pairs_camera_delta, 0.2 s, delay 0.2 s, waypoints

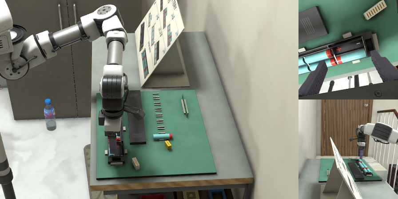R -113 129 1509, -3 74 67, -1 67 -74, 82. Camera 1115, 2 -78 -63

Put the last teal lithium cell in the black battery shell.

position x=+38 y=-9 z=+14 rotation rx=-1.4 ry=+15.1 rz=+13.0
